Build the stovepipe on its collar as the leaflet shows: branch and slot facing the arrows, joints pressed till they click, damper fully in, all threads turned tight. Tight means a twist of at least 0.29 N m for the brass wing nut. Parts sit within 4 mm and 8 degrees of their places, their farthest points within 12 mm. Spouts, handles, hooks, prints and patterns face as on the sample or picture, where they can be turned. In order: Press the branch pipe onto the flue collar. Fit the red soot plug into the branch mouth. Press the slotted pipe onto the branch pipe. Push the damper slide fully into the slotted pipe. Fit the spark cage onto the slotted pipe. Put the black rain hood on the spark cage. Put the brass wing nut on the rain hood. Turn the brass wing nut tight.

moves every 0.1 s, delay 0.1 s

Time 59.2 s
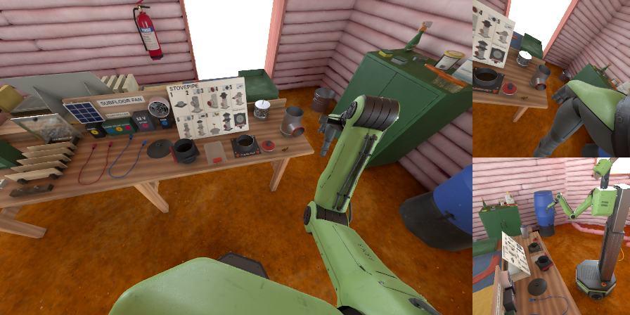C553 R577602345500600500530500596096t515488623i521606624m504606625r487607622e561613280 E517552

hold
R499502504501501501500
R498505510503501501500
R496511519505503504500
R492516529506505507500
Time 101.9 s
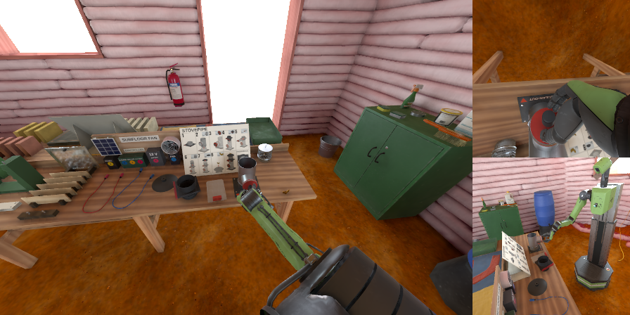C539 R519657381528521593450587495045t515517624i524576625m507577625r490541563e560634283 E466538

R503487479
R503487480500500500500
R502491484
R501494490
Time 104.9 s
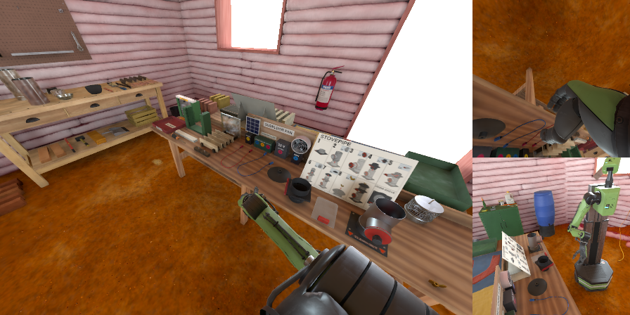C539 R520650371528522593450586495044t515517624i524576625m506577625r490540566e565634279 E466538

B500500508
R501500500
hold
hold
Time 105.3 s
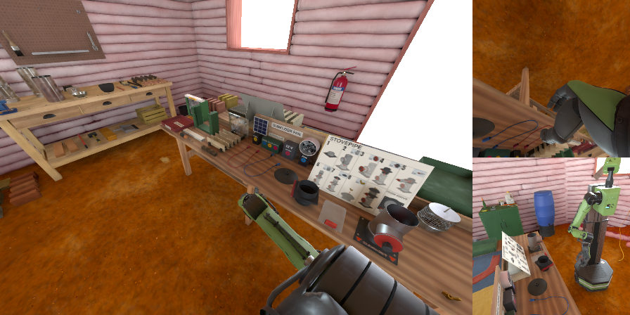C539 R521650371528522593450586495044t515517624i524576625m506577625r490540566e565634279 E466538

R500500500
hold
hold
E492502
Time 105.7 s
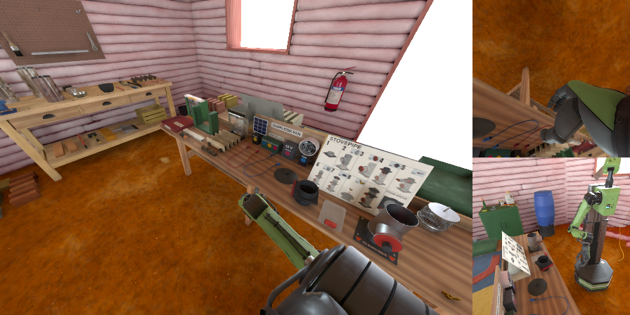C539 R521650371528522594450586495044t515517624i524576625m506577625r490540566e565633279 E466538

E469506
E442510
E424513
E428512
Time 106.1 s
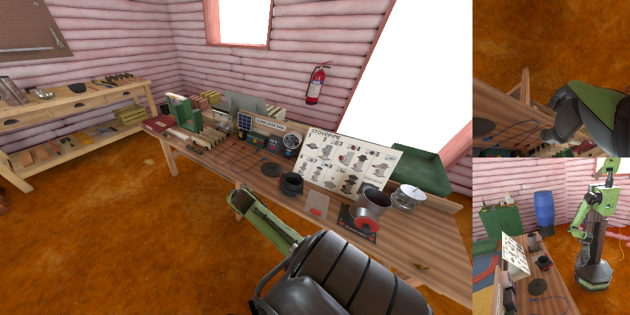C541 R494650372510522597452586486044t515517624i524576625m506577625r490540566e555633290 E455540

E451508
hold
hold
hold
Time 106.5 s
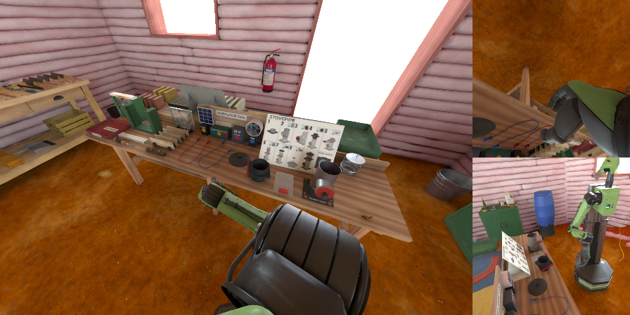C542 R470649369494522597455586478044t515517624i524576625m506577625r490540566e544632298 E446541

hold
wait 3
Rt500492501i500510499m500504500r500500502
Rt498474499i500529495m500520498r499503518
Rt498460492i498542488m499536493r497529544
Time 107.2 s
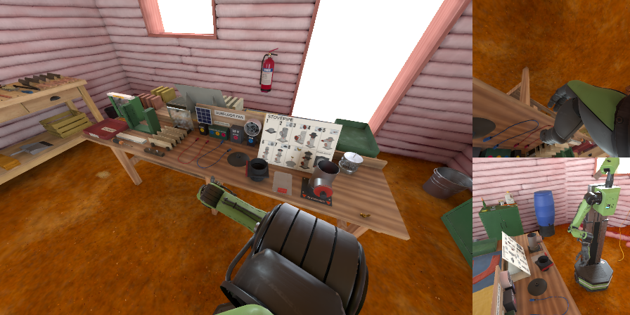C542 R469649369494522597455586478063t515508625i524588624m506583625r490540571e543632298 E445542

Rt498459485i497539485m498541488r496566544
Rt501471483i498526486m498533485r498580520
Rt500486489i499512492r501557497
Rt502494493m499508494r502525491
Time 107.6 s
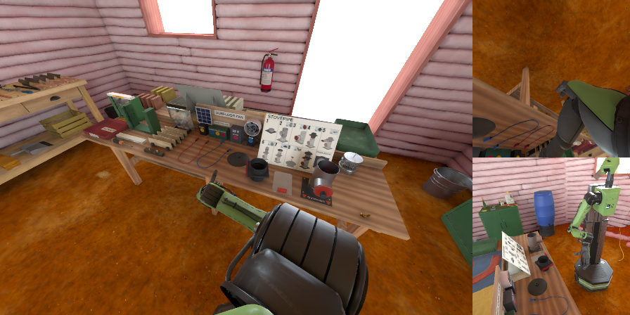C542 R469649369494522597455586478096t514465609i521629608m504628610r487618611e543632298 E445542

Rt501498498m500503498r501513493
R500500500500501500500t501503503i500494505m500495504r500499503
R501500502499503502500t500512510i500487510m500489510r499491508
R503500504498507504500t500512509i500487510m500489510r500488509
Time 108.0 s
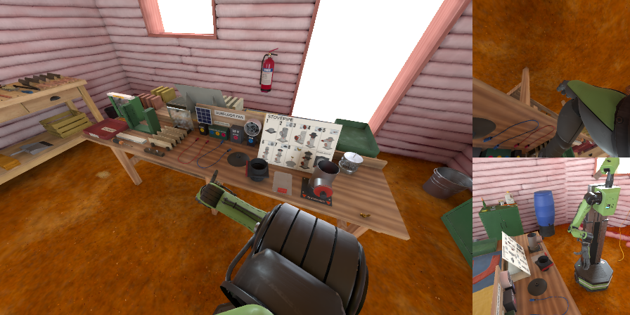C542 R470649369495522597454586478096t515468611i521624612m504625613r488623611e543632299 E445542

R506499508496513507500t500511507i500494504m500490507r500495504
R509499510494518510500i500495503r500497502
R510499511494522512500t500500501i500497501m500498500
R512499512494524513500t500509504i500489505m500495501r500498501
